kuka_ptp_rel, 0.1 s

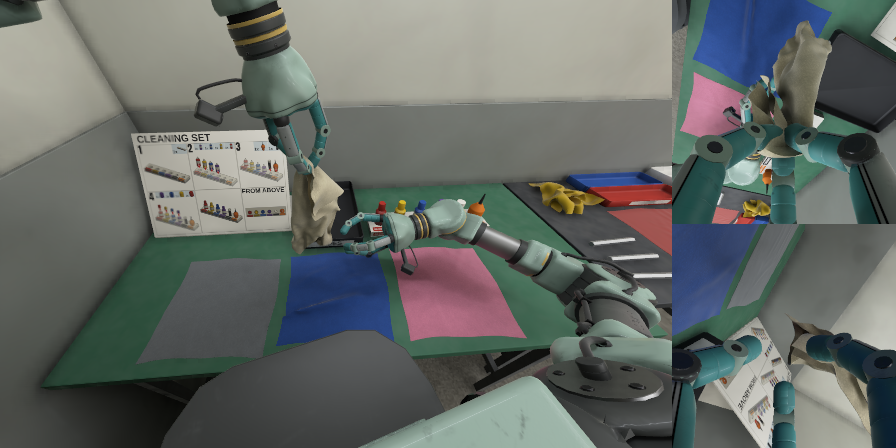R joints 31 63 -38 112 -57 54 93, 434 -161 116, 15 97 -17, 3 17 99, 39, tips 0 -28 147, 24 14 147, -24 14 147. L joints 126 8 -90 84 -87 103 89, 432 -77 332, 5 -22 -98, 74 67 -11, 1, tips 0 8 146, 7 -5 145, -7 -5 144. Torso joints 267. Base. Head -17 43. Camera 104 -27 507, 70 -22 -68, -30 -96 0

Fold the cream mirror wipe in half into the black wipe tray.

R: PTP_REL {A1 2.23, A2 -1.65, A3 -1.20, A4 -2.07, A5 -0.89, A6 3.62, A7 -1.41}
R: GRIP(39.4)
L: GRIP(0.0)
